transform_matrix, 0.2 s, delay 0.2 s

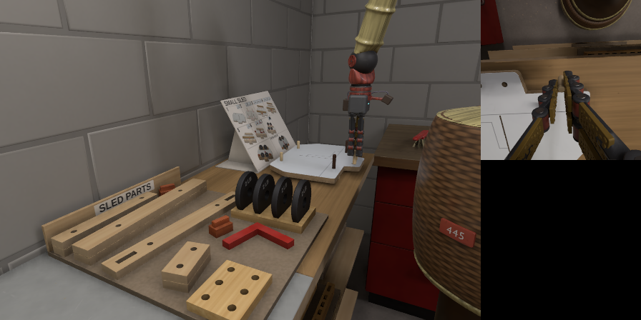R 27 -472 112, 1 1 -100, 76 65 1, 9. Base. Camera 707 321 390, -32 -90 -29, -94 34 -3
matrix: -0.655 0.756 0.006 0.027 0.756 0.655 0.008 -0.472 0.002 0.010 -1.000 0.112; gripper: 0.009
base: 0.000 0.000 0.000

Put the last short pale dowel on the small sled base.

matrix: -0.656 0.755 -0.003 -0.039 0.755 0.656 0.003 -0.550 0.004 0.000 -1.000 0.109; gripper: 0.000
